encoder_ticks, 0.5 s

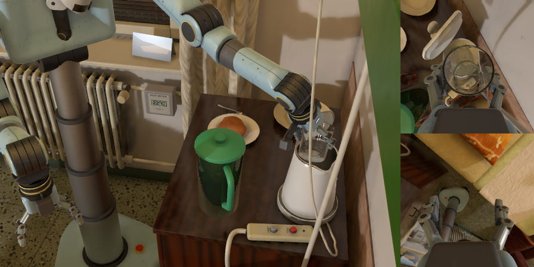R joints 29 0 85 0 -115 0, 516 -241 242, 0 0 -100, 0 -100 0, 104. L joints 64 8 23 -26 -84 99, 651 445 283, -1 50 -87, 97 20 11, 76. Torso joints 706. Camera 1264 -321 1075, -65 42 -64, 55 83 -1
2381,2048,3020,2047,743,2048,104,2775,2138,2309,1747,1092,3170,76,706

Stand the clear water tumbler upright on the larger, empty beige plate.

2380,2048,3021,2048,743,2048,104,2768,2139,2324,1749,1084,3167,62,706
